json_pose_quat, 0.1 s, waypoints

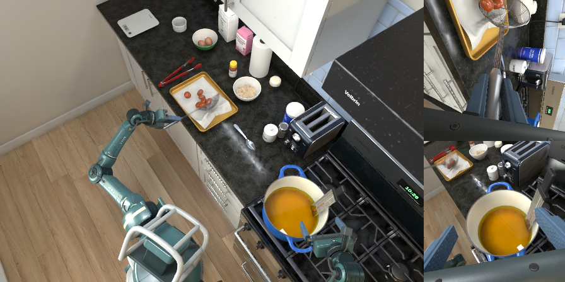R 512 -204 1313, 39 72 -58, 88 -48 0, 109. L 395 546 1076, 81 -24 -53, 42 -39 82, 19. Base. Camera 69 -235 2399, 26 39 -88, 82 -57 -1
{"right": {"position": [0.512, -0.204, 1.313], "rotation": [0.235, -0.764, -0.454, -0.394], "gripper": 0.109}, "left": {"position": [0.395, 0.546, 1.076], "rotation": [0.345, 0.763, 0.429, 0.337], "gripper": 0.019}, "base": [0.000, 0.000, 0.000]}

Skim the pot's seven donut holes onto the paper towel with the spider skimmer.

{"right": {"position": [0.512, -0.205, 1.313]}, "left": {"position": [0.396, 0.554, 1.085], "rotation": [0.425, 0.698, 0.482, 0.315], "gripper": 0.002}}
